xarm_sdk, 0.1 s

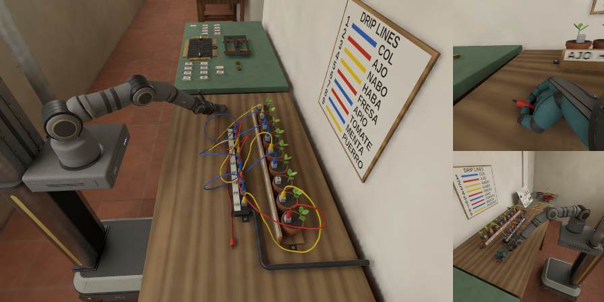R 569 454 820, -1 74 -67, 100 -5 -6, 2, tips 15 27 90, 15 48 91, 5 37 57. Base. Camera 551 -677 1613, 3 71 -70, 100 -5 0
arm.set_servo_cartesian([568.8, 453.7, 819.5, -174.5, -47.6, 83.0])
arm.set_gripper_position(25)
arm.move_thumb(14.9, 27.2, 89.7)
arm.move_index(15.4, 47.7, 91.2)
arm.move_middle(5.2, 36.5, 57.4)
base.move(0.0, 0.0, 0.0)

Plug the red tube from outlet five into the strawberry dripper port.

arm.set_servo_cartesian([567.9, 453.8, 818.9, -174.2, -47.6, 82.8])
arm.set_gripper_position(0)
arm.move_thumb(14.9, 34.2, 87.2)
arm.move_index(16.4, 42.0, 89.0)
arm.move_middle(5.3, 36.4, 55.1)
base.move(0.0, -0.1, 0.0)
